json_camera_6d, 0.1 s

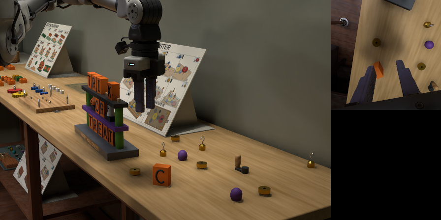R -48 -11 1178, 0 97 23, 52 -20 83, 35. Base. Camera 434, 0 -97 -23
{"arm": {"position": [-0.048, -0.011, 1.178], "rotation": [-0.856, -0.123, 0.502, 0.517, -0.200, 0.833], "gripper": 0.035}, "base": [0.000, 0.000, 0.000]}

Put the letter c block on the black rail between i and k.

{"arm": {"position": [-0.024, 0.022, 1.141], "rotation": [-0.905, -0.098, 0.413, 0.424, -0.204, 0.882], "gripper": 0.035}, "base": [0.000, 0.000, 0.000]}
